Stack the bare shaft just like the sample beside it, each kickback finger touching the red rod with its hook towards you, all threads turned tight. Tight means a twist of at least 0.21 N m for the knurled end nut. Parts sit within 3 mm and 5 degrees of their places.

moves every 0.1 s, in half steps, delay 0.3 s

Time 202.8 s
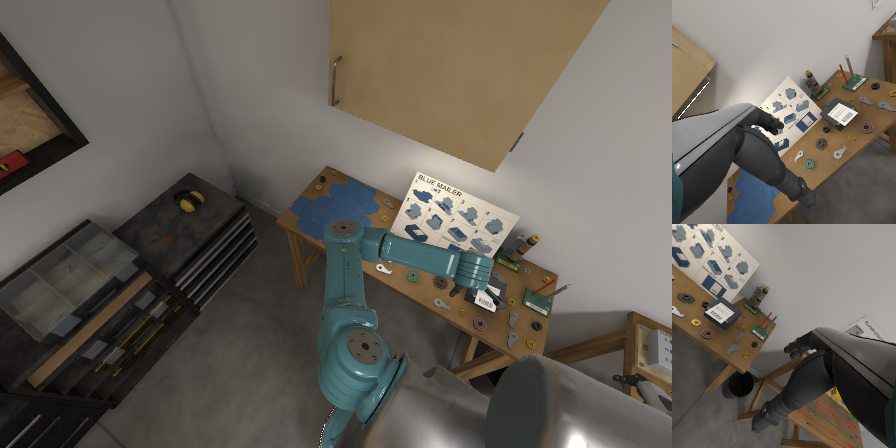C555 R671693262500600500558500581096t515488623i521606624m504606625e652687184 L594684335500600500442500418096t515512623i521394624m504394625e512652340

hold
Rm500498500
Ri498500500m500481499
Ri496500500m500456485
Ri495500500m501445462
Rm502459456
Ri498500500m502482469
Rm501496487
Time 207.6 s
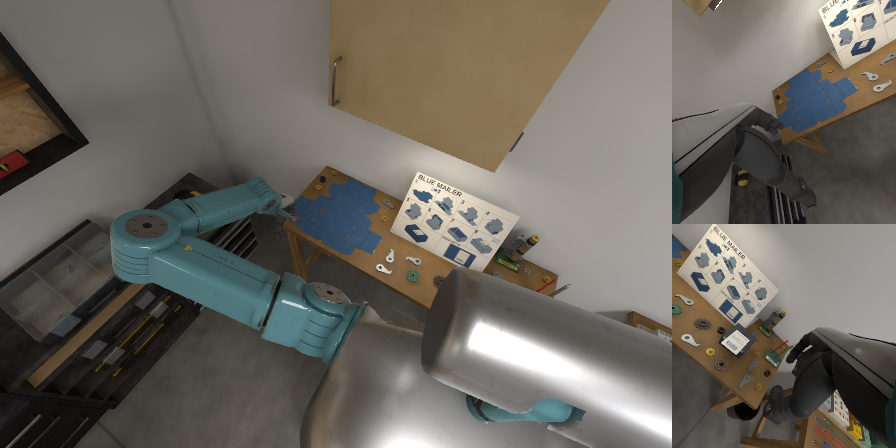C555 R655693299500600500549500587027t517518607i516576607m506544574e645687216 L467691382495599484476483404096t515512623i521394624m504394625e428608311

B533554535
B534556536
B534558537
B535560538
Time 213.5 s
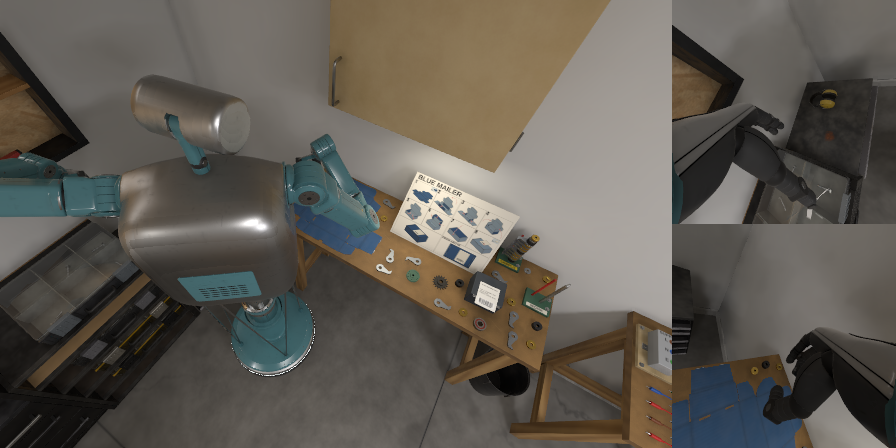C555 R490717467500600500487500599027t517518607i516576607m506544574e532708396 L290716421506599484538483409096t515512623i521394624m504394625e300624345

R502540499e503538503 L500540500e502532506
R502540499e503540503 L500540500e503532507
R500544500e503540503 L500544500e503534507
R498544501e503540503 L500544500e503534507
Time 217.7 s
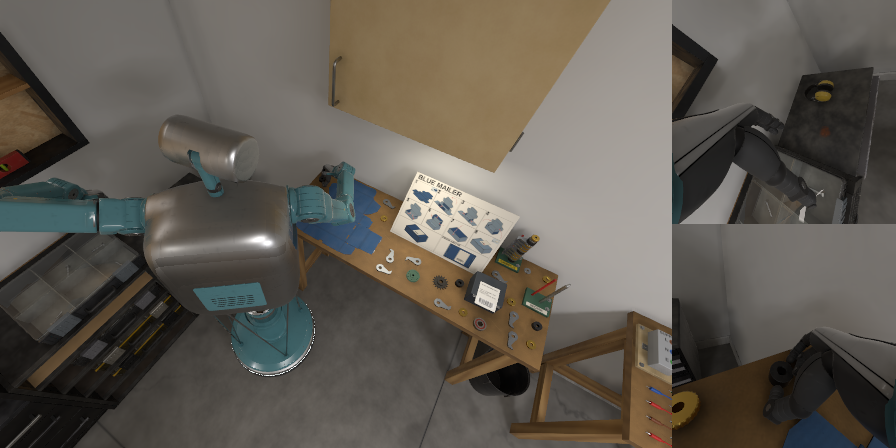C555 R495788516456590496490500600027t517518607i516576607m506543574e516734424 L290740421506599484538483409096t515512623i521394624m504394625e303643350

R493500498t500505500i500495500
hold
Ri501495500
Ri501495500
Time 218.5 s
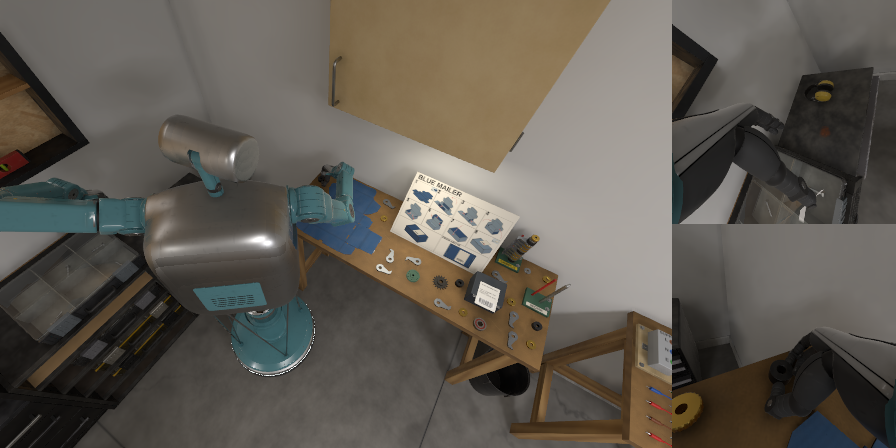C555 R494788516456590496490500600018t517523607i517569607m506543574e515734423 L290740421506599484538483409096t515512623i521394624m504394625e303643350

Rt501507497i501494497m500500497
Rt501510497i502491496
Rm500500497
Rt501511496i502488495m500500497
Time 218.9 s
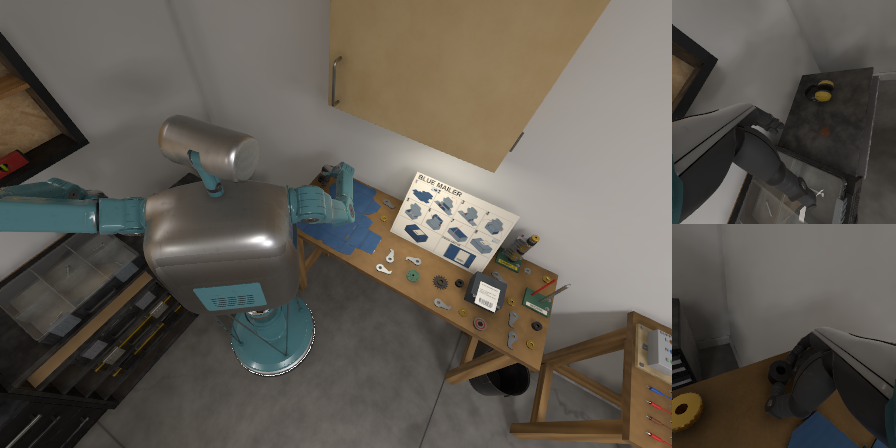C555 R494788516456590496490500600017t517523607i517566608m506543574e515734423 L290740421506599484538483409096t515512623i521394624m504394625e303643350

Rm500500497
Rt500509497i501491496
Rt500503499i501497499m500500501
Rt499499500i500501500m500500502
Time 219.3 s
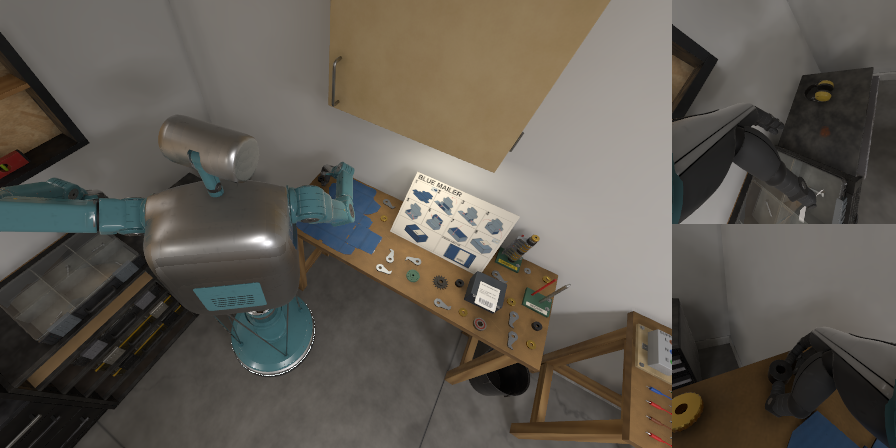C555 R494788516456590496490500600016t517525607i518567608m506543570e515734423 L290740421506599484538483409096t515512623i521394624m504394625e303643350

Rt499498500
Rt500497500i500502500
Rt500497500i500503500
Rt499495500i499507500m500500501
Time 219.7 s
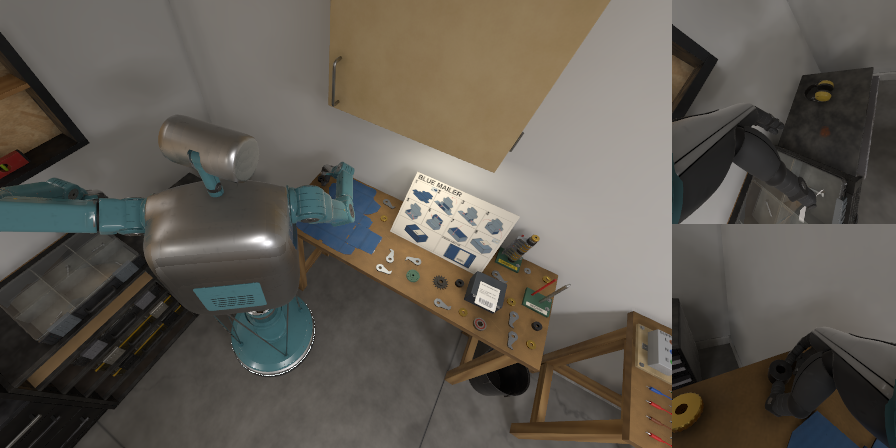C555 R494788516456590496490500600016t517525607i517567608m506543570e515734423 L290740421506599484538483409096t515512623i521394624m504394625e303643350

Rm500500502
Rm500500503
hold
R498496501
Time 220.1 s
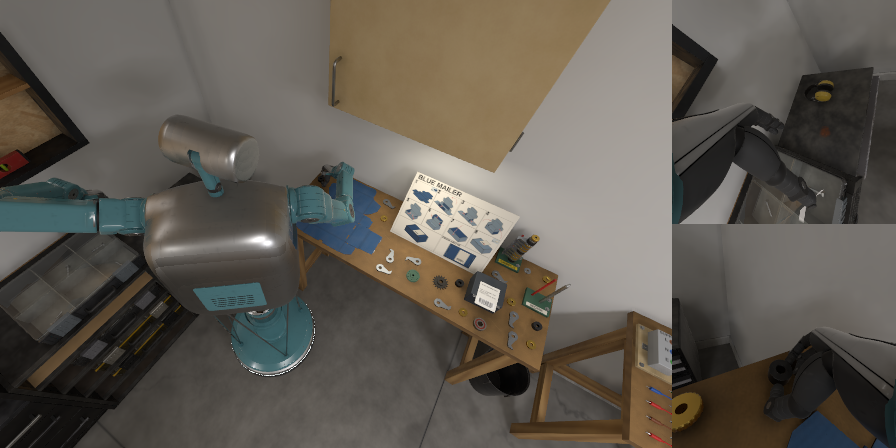C555 R494788516456590496490500600024t516520607i517573608m506543571e515734423 L290740421506599484538483409096t515512623i521394624m504394625e303643350

R500480500m500500501
R501464497
R506456487
R509458477
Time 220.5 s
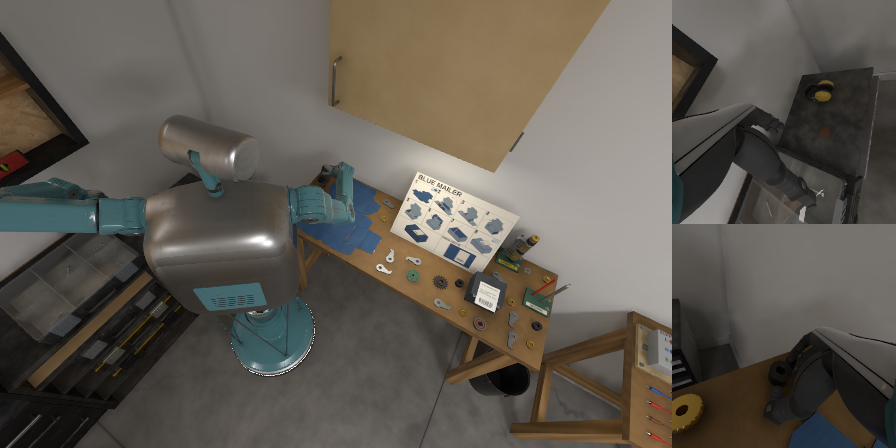C555 R494787516456590496490500600026t516518607i516575608m506543574e515734423 L290740421506599484538483409096t515512623i521394624m504394625e303643350

R510470475
R511482479
R507492485500498500500
R505498490
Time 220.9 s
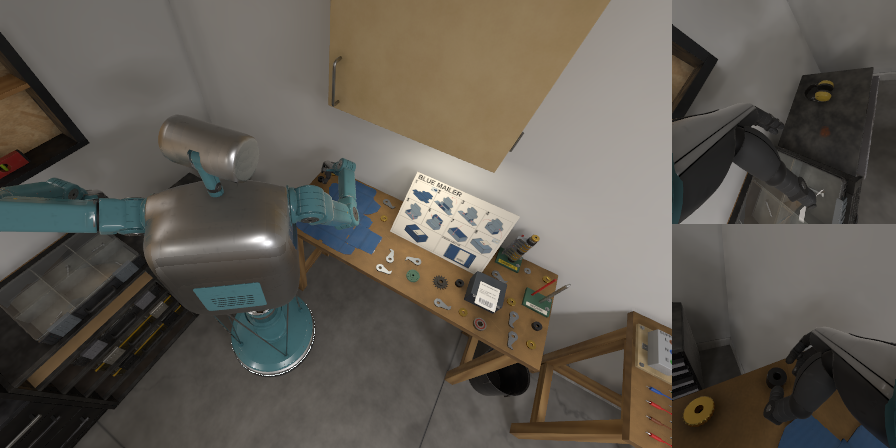C555 R495778513456590496490500600026t516518607i516575608m506543574e519735420 L290740421506599484538483409096t515512623i521394624m504394625e303643350

hold
hold
hold
hold
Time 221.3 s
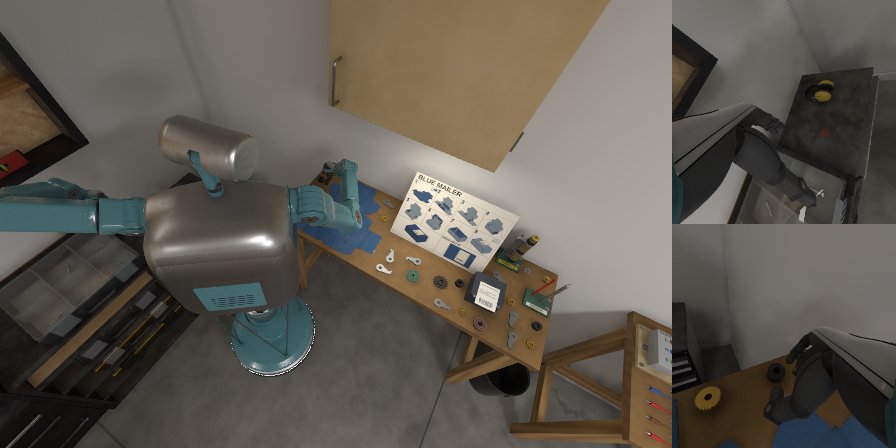C555 R496777509457590496490500599026t516518607i516575608m506543574e522735416 L290740421506599484538483409096t515512623i521394624m504394625e303643350

hold
R490514514
R481528529
R482536531
R484536525
R492532514500502500500
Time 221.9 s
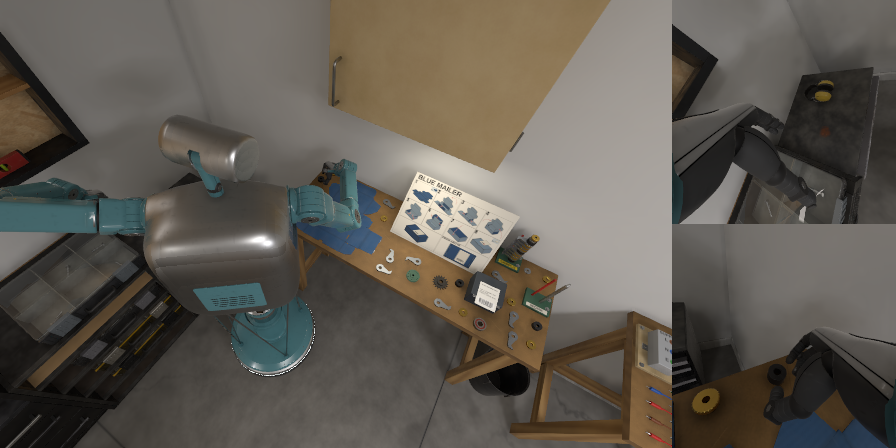C555 R495779512456590496489500599026t516518607i516575608m506543574e521735417 L290740421506599484538483409096t515512623i521394624m504394625e303643350

R497526503
R500516500
hold
hold
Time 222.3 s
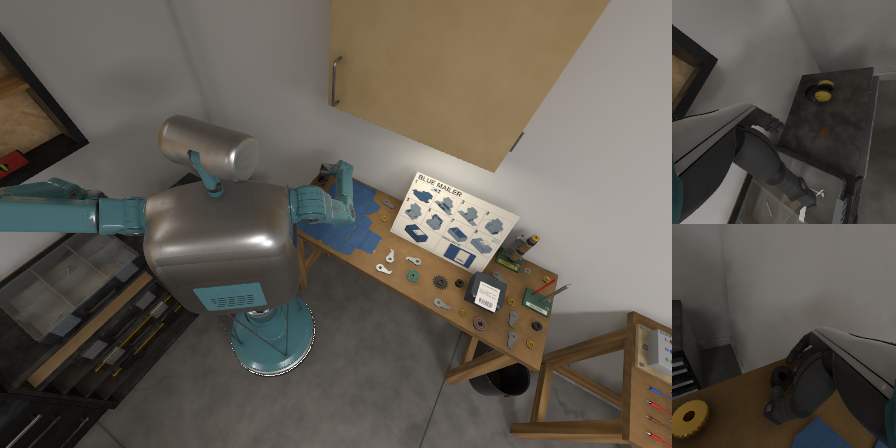C555 R492786516456590495490500599026t516518607i516575608m506543574e516734423 L290740421506599484538483409096t515512623i521394624m504394625e303643350

hold
R499502498t501505499i501495499
R499502496
R499500496i501495500
Ri500495500
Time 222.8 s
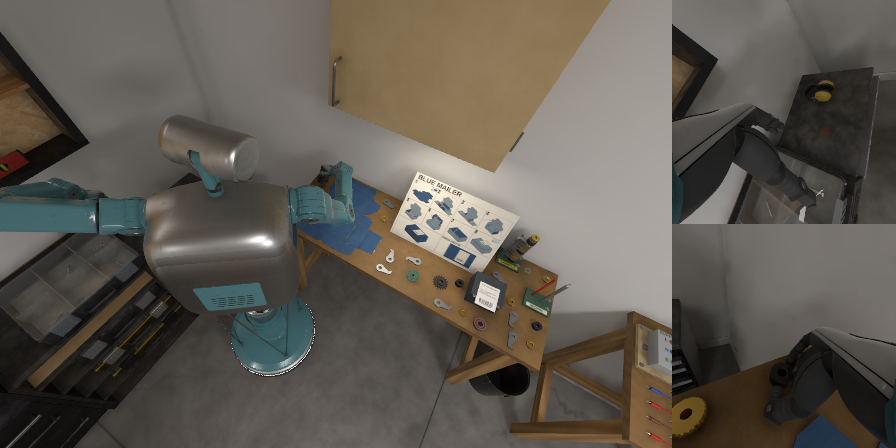C555 R492788516456590496490500600026t516518607i516575608m506543574e515735423 L290740421506599484538483409096t515512623i521394624m504394625e303643350

Rt500501500i500495500
Rt500502500i500495500
Rt500501500i500499500
Rt500504499i500497498m500500498
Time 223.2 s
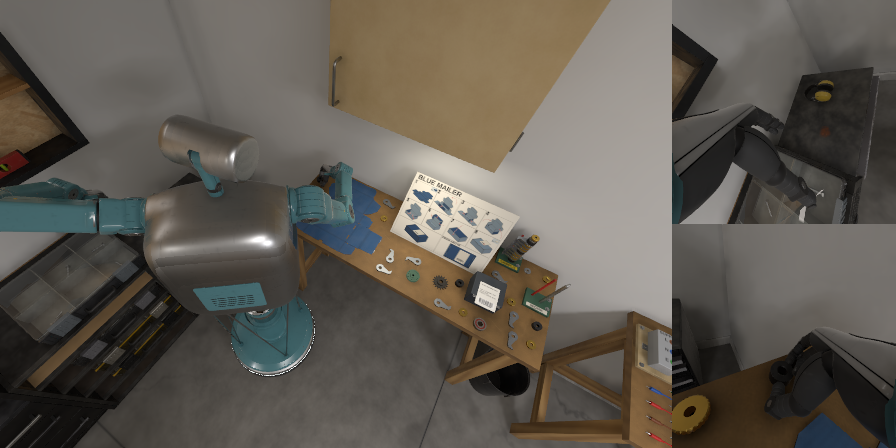C555 R492788515456590496490500600018t517523606i517568608m506543574e515735423 L290740421506599484538483409096t515512623i521394624m504394625e303643350

Rt500506498i501494497m500500497
Rt500507498i501493497m500500497
Rt501508497i502490496m500500497
Rt501509497m500500497
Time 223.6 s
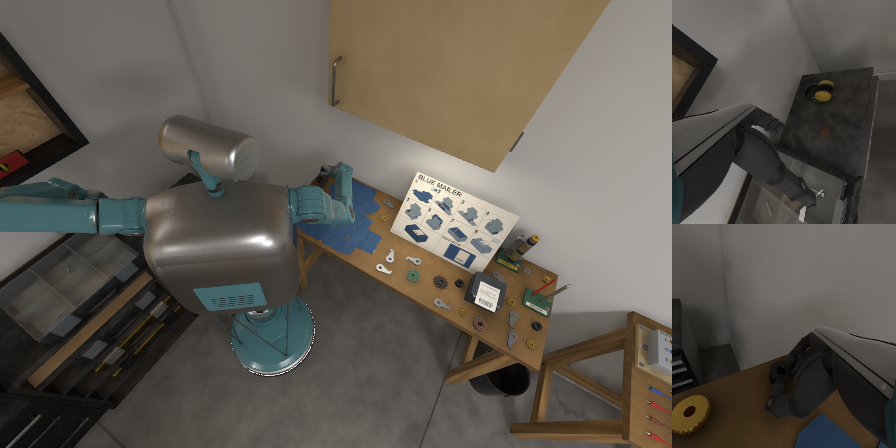C555 R492788515456590496490500600016t517524606i517567608m506543573e515735423 L290740421506599484538483409096t515512623i521394624m504394625e303643350

Rm500500497
Rm500500497
R502496499
R506472493m500500497
R513446484
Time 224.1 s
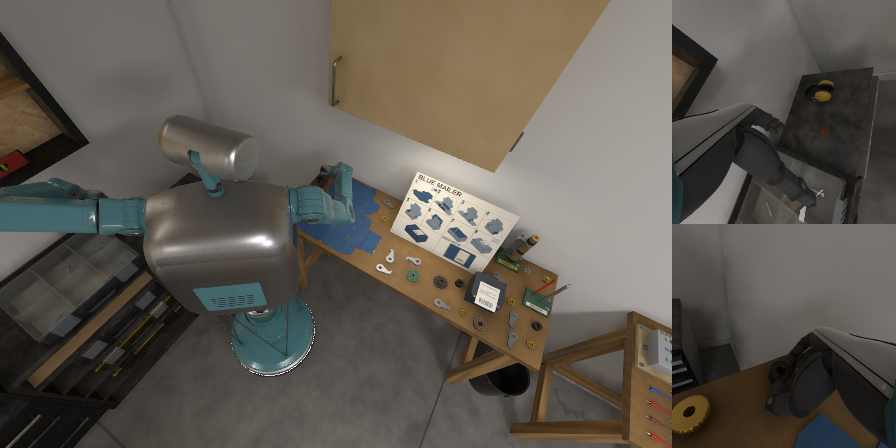C555 R492788515456590496490500600016t517525607i518567608m506543568e515735423 L290740421506599484538483409096t515512623i521394624m504394625e303643350

R527424468i502489495m500500497
R538412449t500510496i502488495m500501498
R548412435t500511496i502487495e557492442
R552420424m500501499e555488436
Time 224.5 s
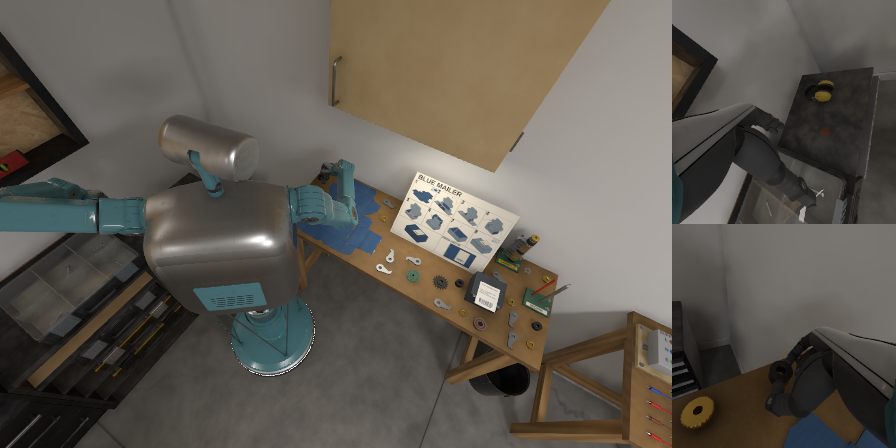C555 R494780513456590496490500600016t517525607i518567608m506544565e518735420 L290740421506599484538483409096t515512623i521394624m504394625e303643350

R557428418t500511495e557484431
R559436413e553480426
R562444410e545478423
R563450407e536478420
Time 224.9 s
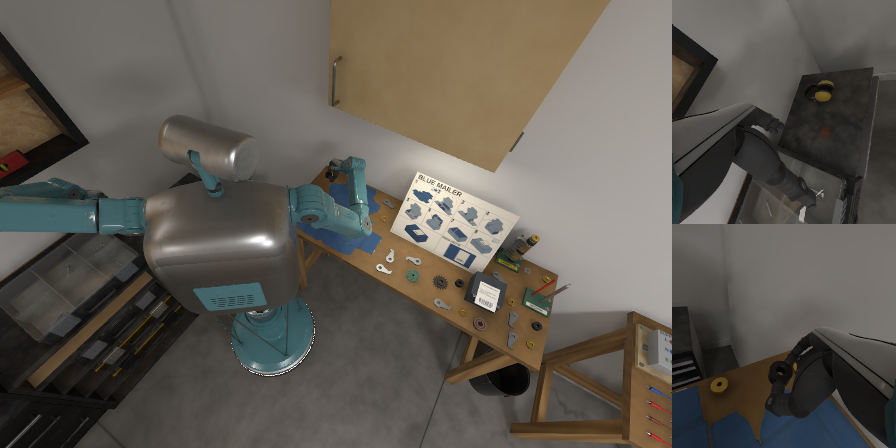C555 R505762498457590497491499600016t517525607i517567608m506545563e530733408 L290740421506599484538483409096t515512623i521394624m504394625e303643350

R565458407e525482420
R564468409
R554480424
R541490444
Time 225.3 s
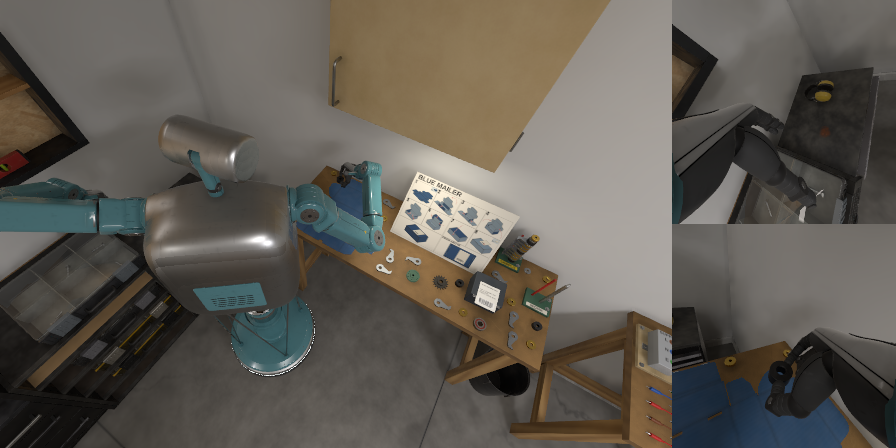C555 R518750479457590497491499600016t517525607i517567608m506545563e540729391 L290740421506599484538483409096t515512623i521394624m504394625e303643350

R523496472
hold
R502500499
hold
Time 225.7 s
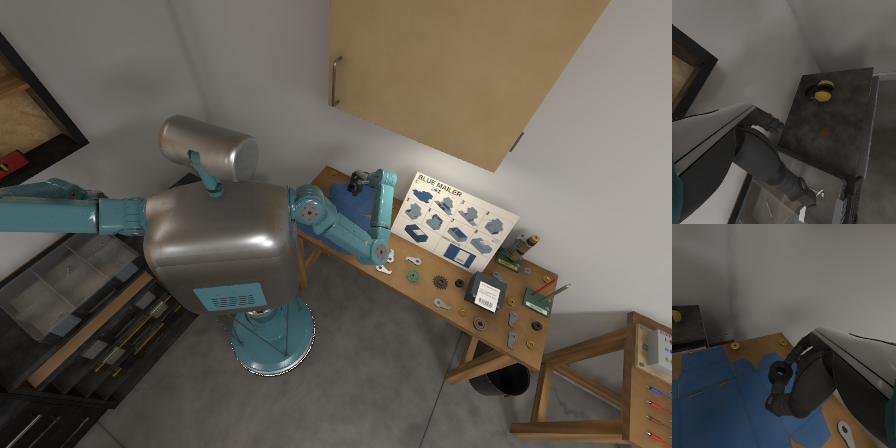C555 R528746465456590496490499600016t517525607i517567609m506545563e541727377 L290740421506599484538483409096t515512623i521394624m504394625e303643350

B500499500
B498496498
B495490494
B491483490
B488476486
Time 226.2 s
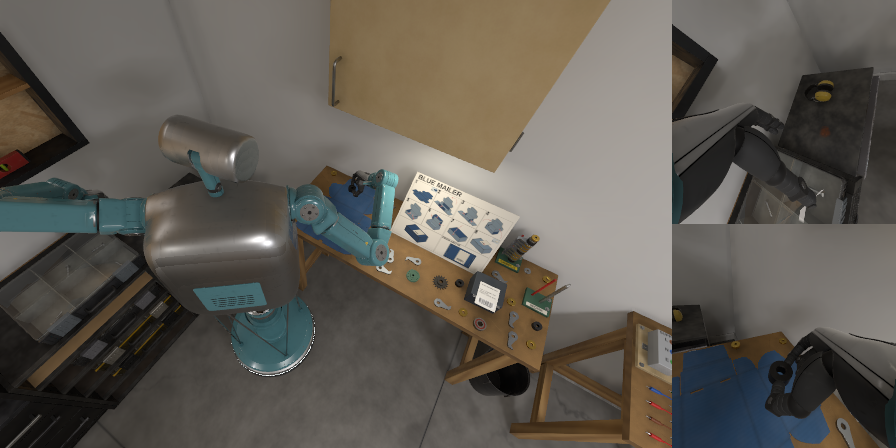C555 R529746464456590496490500600016t517525607i517567609m506545563e542727376 L290740421506599484538483409096t515512623i521394624m504394625e303643350

B485469482
B482464479
B479459476
B476454473
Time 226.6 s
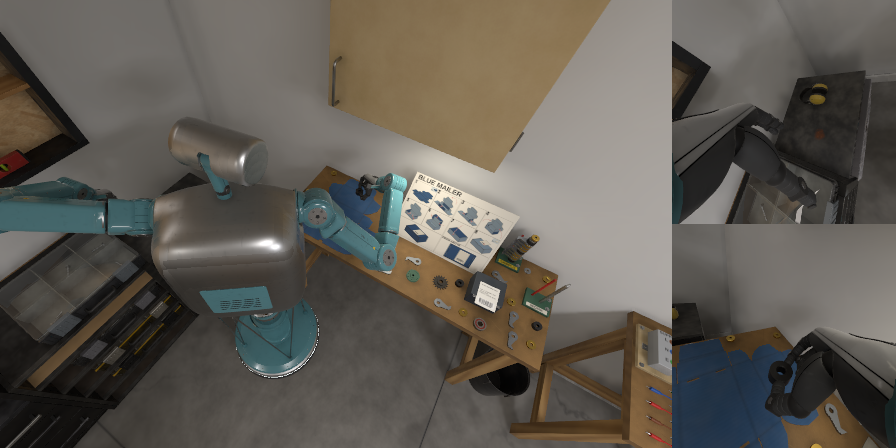C555 R539746459456590497493500600016t517525607i517567609m506545563e549727370 L299740423506599484535483408096t515512623i521394624m504394625e310643351

B474449471
B472446469
B470443466
B469441465
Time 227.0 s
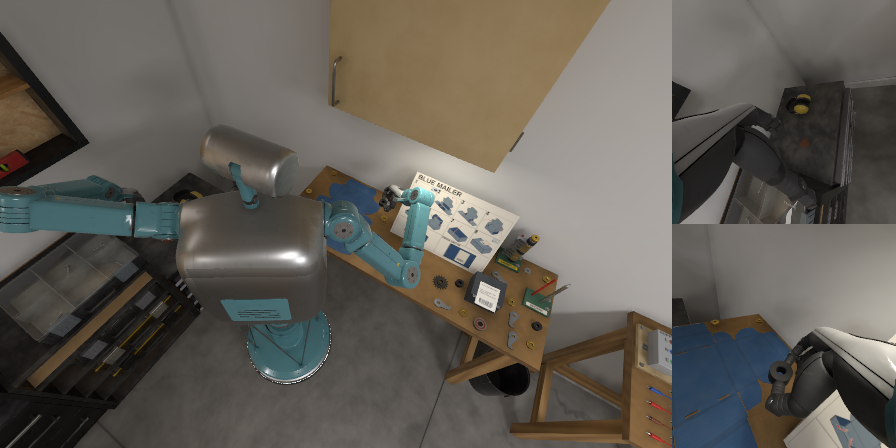C555 R565746443456590500501500600016t517525607i517567609m506545563e568727354 L323740425505598483528483406096t515512623i521394624m504394625e328643353

B469440465
B469439465
B469440464
B469441465
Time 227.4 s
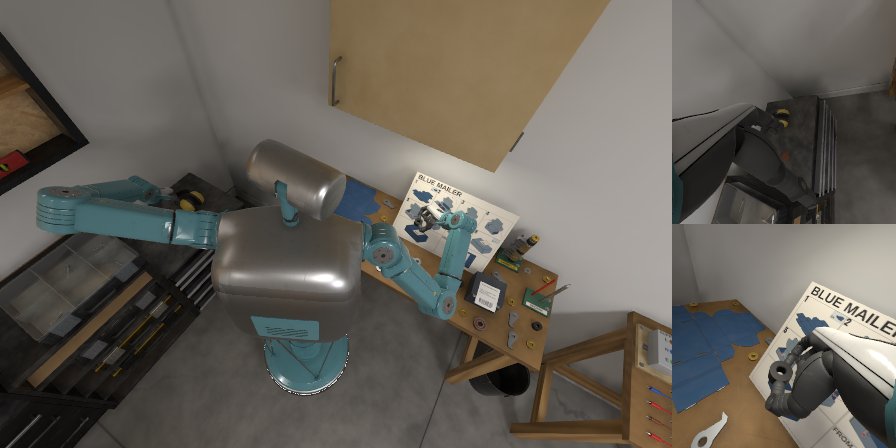C555 R599746418456590505511500599016t517525607i517567609m506545563e593727329 L356740425503598483518483403096t515512623i521394624m504394625e354643353

B470442466
B471445468
B473449470
B476453472
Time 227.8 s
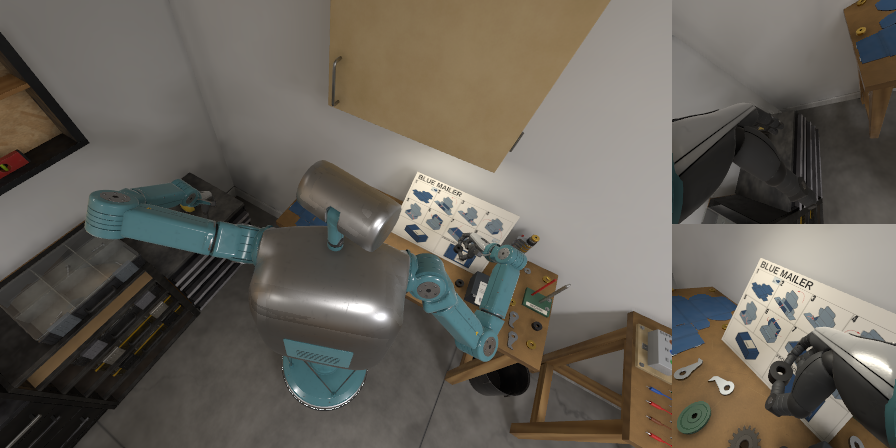C555 R632746388457590510522500598016t517525607i517567609m506545563e616727300 L392740422501598483507483402096t515512623i521394624m504394625e382643350

B478457475
B481462478
B484468481
B487474485
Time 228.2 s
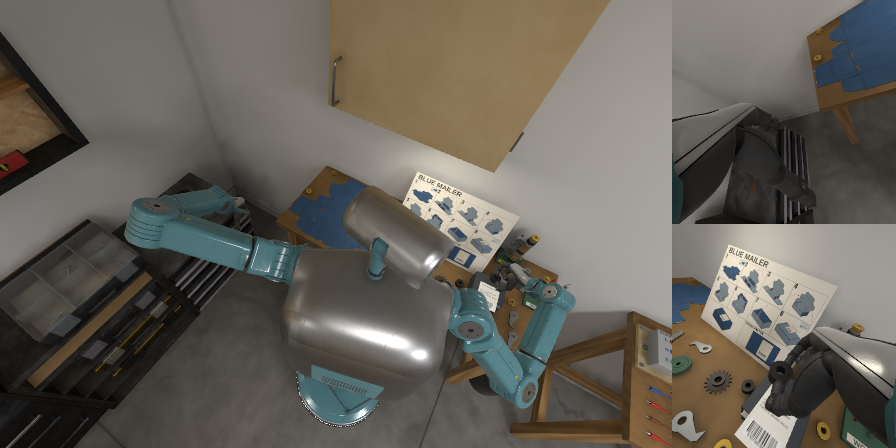C555 R658746358458590514531500595016t517525607i517567609m506545563e634727273 L422740415499599483498483402096t515512623i521394624m504394625e405643345

B491481489
B494488493
B497495497
hold
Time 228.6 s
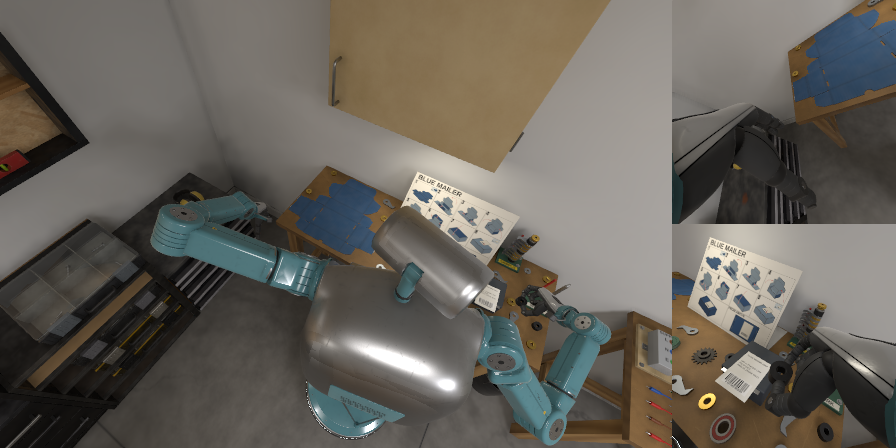C555 R673746339459590516537500593016t517525607i517567609m506545563e643727255 L441739410498599483492483402096t515512623i521394624m504394625e419643341

hold
hold
hold
hold
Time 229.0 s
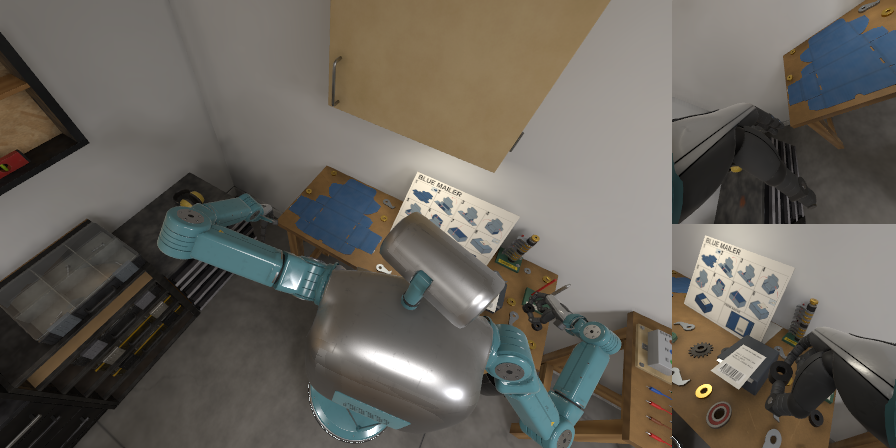C555 R675746334459590517538500592016t517525607i517567609m506545563e645727251 L444740409498599483490483402096t515512623i521394624m504394625e422643340

L500500500
hold
hold
R527494508500504500500
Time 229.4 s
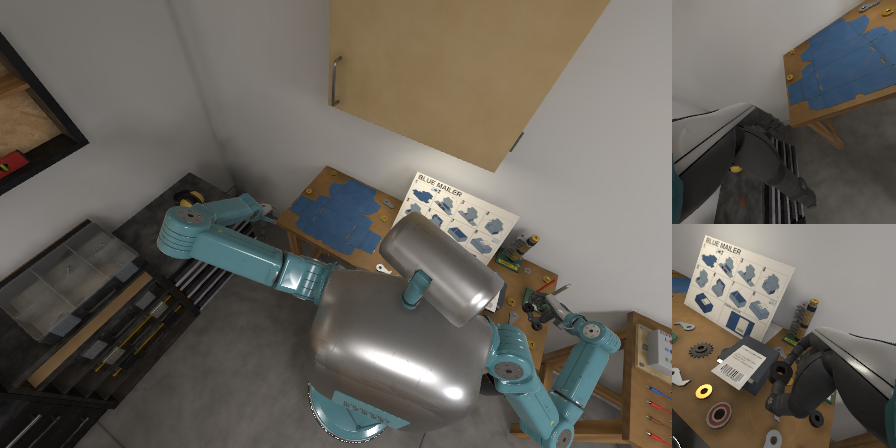C555 R675746335459590517538500593016t517525607i517567609m506545563e645727251 L444740409498599483490483402096t515512623i521394624m504394625e422643340

R558486519500508500500
R583476530500512500500
R599468536500516500500
R609464539500520500500
R612466539498524499500
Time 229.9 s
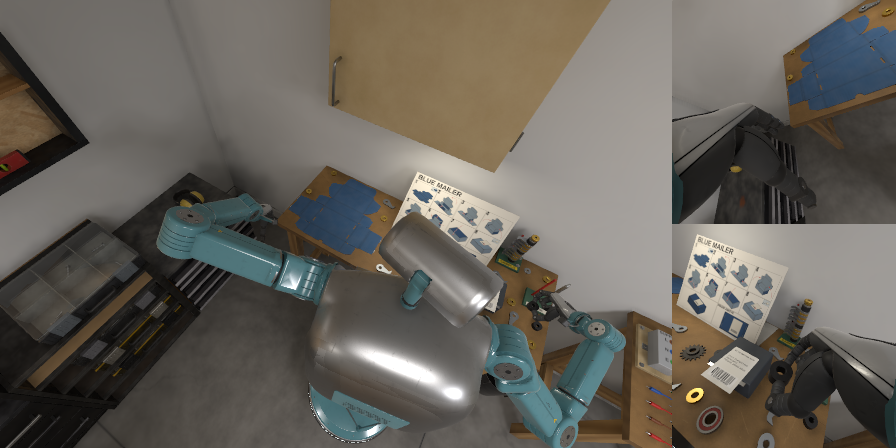C555 R681744337460590518541500591016t517525607i517567609m506545563e649725254 L444740409498599483490483402096t515512623i521394624m504394625e422643340

R610474538500526497500
R604484533501526498500
R587494522501522498500
R563500516500518497500
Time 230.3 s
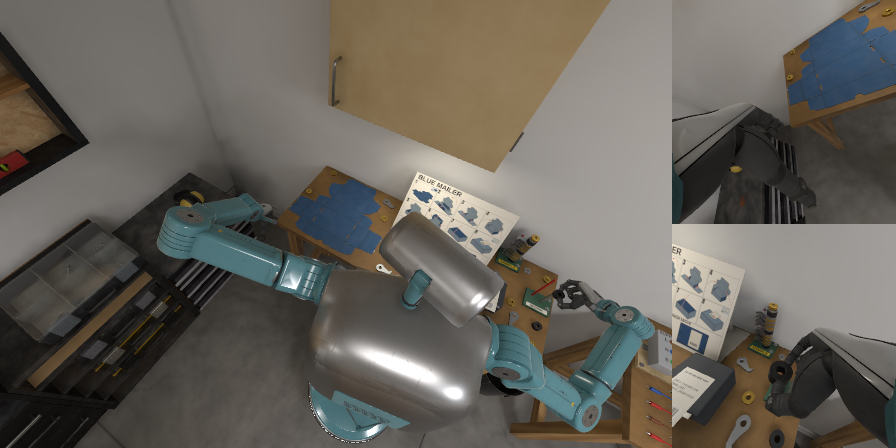C555 R704737345462590523553501585016t517525607i517567609m506545563e663716264 L445740409498599483490483402096t515512623i521394624m504394625e422643340

R537502509
R517502504500506497500
R506502502
R502502501
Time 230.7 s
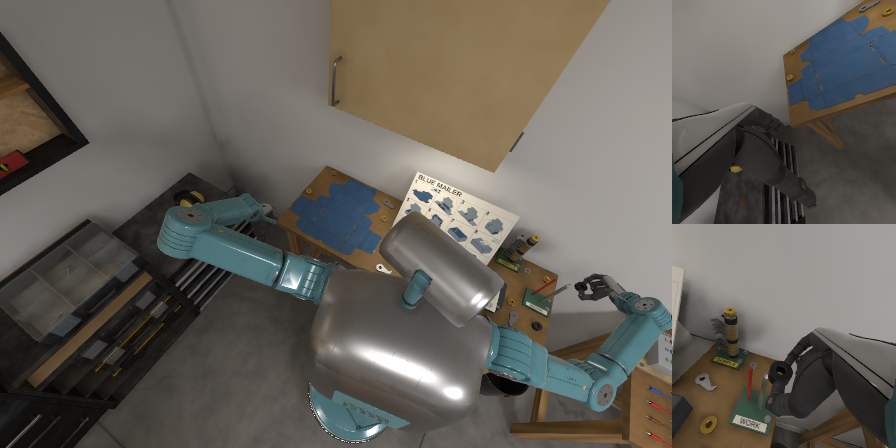C555 R723735350466590529565501576016t517525607i517567609m506545563e669709274 L445740409498599483490483402096t515512623i521394624m504394625e422643340

hold
hold
hold
R481506513
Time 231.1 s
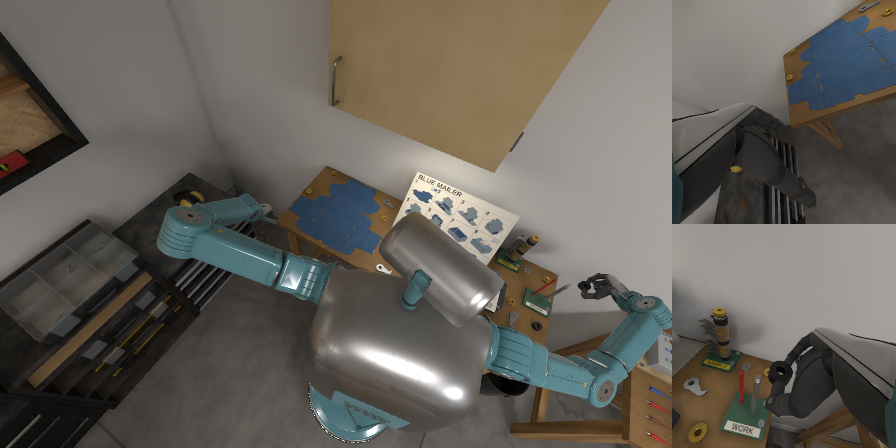C555 R725736351468590529567500574016t517525607i517567609m506545563e670708275 L445740409498599483490483402096t515512623i521394624m504394625e422643340

R466512524
R469522521502500501500
R480526514
R491528508t499511495i503487493
R499526502
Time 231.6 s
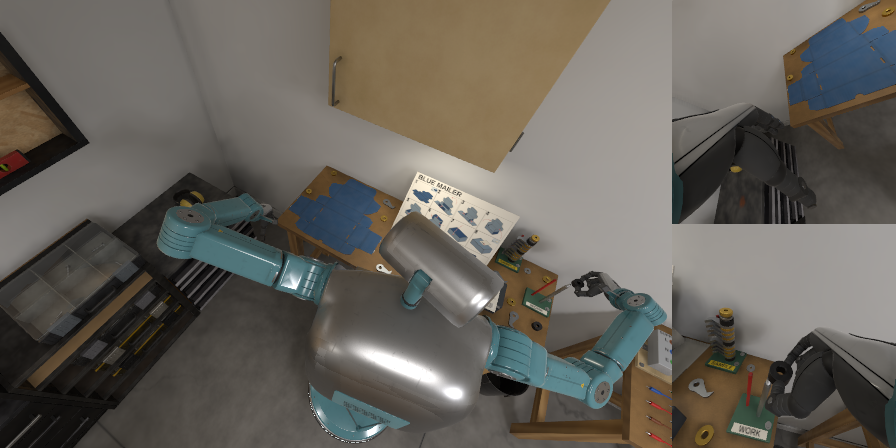C555 R721737354468590530567500574016t517525607i517567609m506545563e669710275 L444740409498599483490483402096t515512623i521394624m504394625e422643340

R501526498
R500528500
R500538500t500507497i501490495
R502554501t500509496i501489495
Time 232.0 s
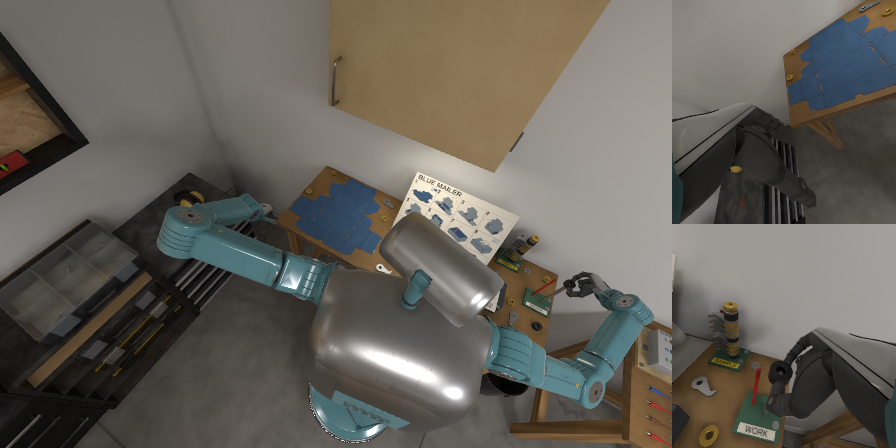C555 R719743355467590530567500574016t516525607i518567609m506545563e667713275 L445740409498599483490483402096t515512623i521394624m504394625e422643340

R502570501t500505498i500492497
R499584502
R500590503t500504498i501493497
R502590501t500506497i502492496
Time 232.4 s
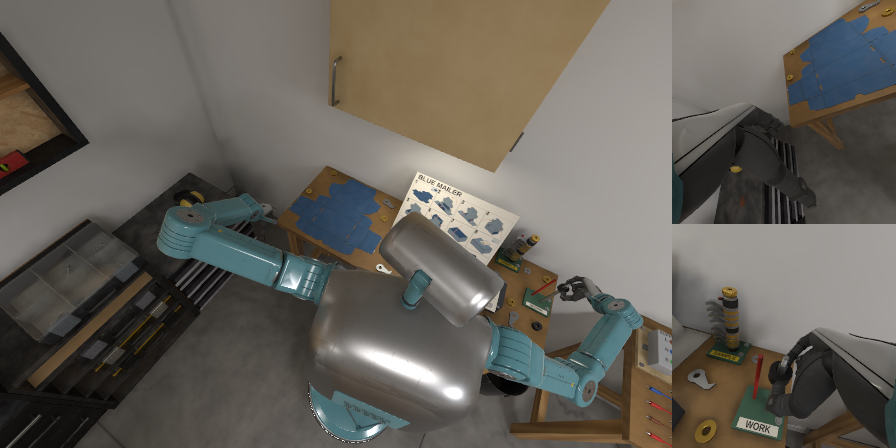C555 R719753355467590530567500574016t516525607i518567608m506545563e665716276 L444740409498599483490483402096t515512623i521394624m504394625e422643340

R500584500t500507497i502491496
R500578500t500508496i502490495
R500560500t500510496i501489495
R499542502t501511495i502488494
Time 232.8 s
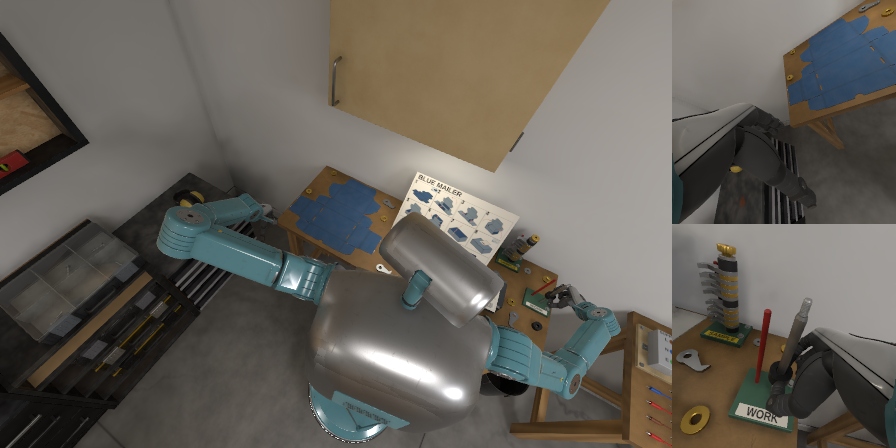C555 R719772355467589530567500574016t516525607i518567608m506545563e662722281 L444740409498599483490483402096t515512623i521394624m504394625e422643340

R500522500i502487494
hold
hold
hold
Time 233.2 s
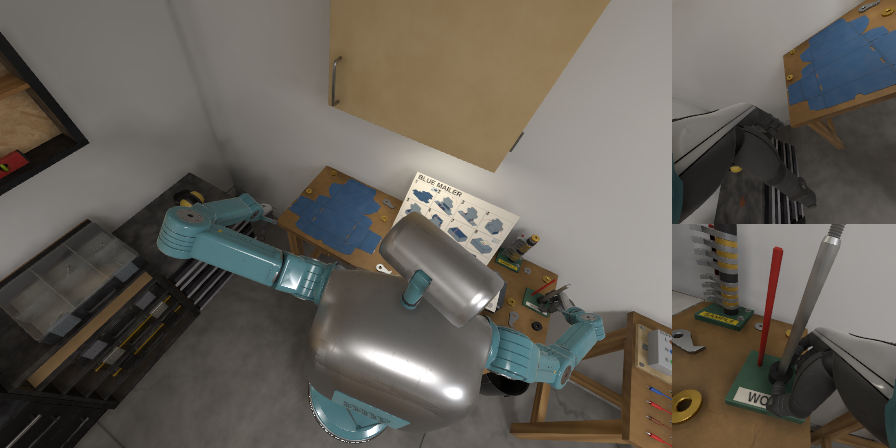C555 R719784355467590530567500574016t516525607i517567608m506545563e660724287 L445740409498599483490483402096t515512623i521394624m504394625e422643340

Rt500506498i501493497
Rt500499500i500499500
Ri500501500
Rt500498500i500502500
Rt500498500i500503500
R502500501t500497500i500503499
